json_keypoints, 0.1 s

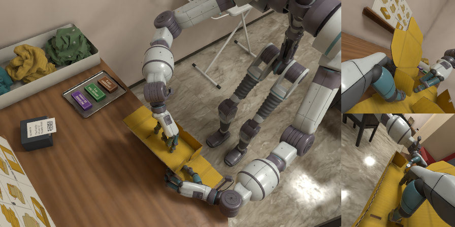R 696 -48 802, 18 -1 -98, 4 100 0, 66, tips 21 -2 153, 21 116 155, 8 54 93. L 748 105 813, -21 -89 -40, -93 31 -20, 61, tips 21 -17 154, 30 -99 155, 6 -98 155. Base. Camera 1148 366 1895, -43 -38 -82, -76 64 10
{"right": {"points": [674.2, -47.2, 920.3, 694.3, -91.4, 802.4, 698.0, -5.1, 802.3], "thumb": [21.2, -2.0, 152.9], "index": [21.4, 115.8, 155.3], "middle": [8.0, 53.9, 93.3]}, "left": {"points": [774.2, 211.6, 861.9, 711.0, 117.5, 805.5, 786.0, 92.2, 821.4], "thumb": [20.8, -17.5, 153.7], "index": [29.8, -99.0, 154.7], "middle": [5.9, -98.3, 154.7]}, "base": [0.0, 0.0, 0.000]}

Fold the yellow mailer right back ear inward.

{"right": {"points": [675.0, -45.1, 909.0, 694.2, -92.5, 792.9, 697.7, -10.2, 789.1], "thumb": [21.5, -1.9, 153.2], "index": [24.4, 109.8, 156.3], "middle": [8.0, 53.9, 93.4]}, "left": {"points": [764.9, 188.2, 860.2, 704.7, 92.6, 803.1, 779.0, 68.4, 822.0], "thumb": [20.9, -17.6, 153.8], "index": [29.4, -97.5, 154.5], "middle": [6.0, -98.5, 154.7]}}
